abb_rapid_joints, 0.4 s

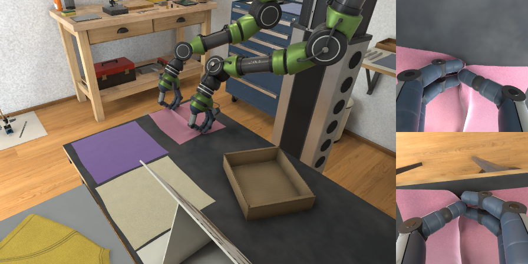R joints 20 -15 89 27 -40 139, 390 -297 13, 0 0 -100, -99 -11 0, 0, tips 0 -3 136, 12 8 140, -12 7 141. L joints -56 5 69 -41 -60 -100, 364 -92 13, 0 0 -100, 99 11 0, 0, tips 0 4 136, 12 -8 140, -12 -8 141. Torso joints 820. Base. Camera 826 645 617, -43 -70 -58, -86 51 1
T_ROB_R: MoveAbsJ [19.6,-15.5,89.0,26.5,-39.8,138.5], vmax, fine, tool0;
T_ROB_R: g_MoveTo 0.0;
T_ROB_R: Set_thumb [0.0,-3.4,135.7];
T_ROB_R: Set_index [11.5,8.0,140.5];
T_ROB_R: Set_middle [-11.5,7.2,140.6];
T_ROB_L: MoveAbsJ [-56.4,4.6,68.7,-41.5,-59.9,-100.0], vmax, fine, tool0;
T_ROB_L: g_MoveTo 0.0;
T_ROB_L: Set_thumb [0.0,3.6,135.7];
T_ROB_L: Set_index [11.5,-8.1,140.4];
T_ROB_L: Set_middle [-11.5,-8.2,140.6];
Set_torso [820.0];
Set_base [0.0,0.0,0.0];

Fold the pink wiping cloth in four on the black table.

T_ROB_R: MoveAbsJ [19.8,-15.2,88.1,27.2,-39.2,137.7], vmax, fine, tool0;
T_ROB_R: Set_thumb [0.0,-8.8,142.5];
T_ROB_R: Set_index [11.5,8.4,144.8];
T_ROB_R: Set_middle [-11.5,8.4,144.5];
T_ROB_L: MoveAbsJ [-56.4,5.1,67.2,-41.9,-59.2,-99.2], vmax, fine, tool0;
T_ROB_L: Set_thumb [0.0,9.4,142.1];
T_ROB_L: Set_index [11.5,-9.2,143.9];
T_ROB_L: Set_middle [-11.5,-9.6,144.0];
Set_base [0.2,-0.1,0.0];
